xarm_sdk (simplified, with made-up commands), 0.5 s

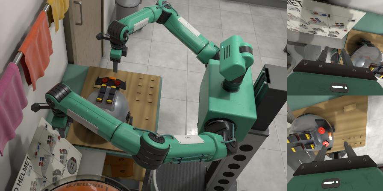R 579 -92 319, 0 0 -100, -1 -100 0, 60. L 704 316 313, 0 0 -100, 4 -100 0, 45. Base. Camera 388 966 1350, 3 -66 -75, -98 -15 10
right.set_servo_cartesian([579.3, -91.8, 319.0, 179.9, 0.2, -0.4])
right.set_gripper_position(462)
left.set_servo_cartesian([704.2, 316.2, 312.9, 179.9, 0.2, 2.3])
left.set_gripper_position(349)
base.move(0.0, 0.0, 0.0)

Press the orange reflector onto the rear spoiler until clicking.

right.set_servo_cartesian([573.6, -97.7, 331.0, 179.9, 0.3, -0.4])
left.set_servo_cartesian([704.6, 316.7, 312.2, 179.9, 0.3, 2.4])
base.move(0.0, -0.1, 0.0)
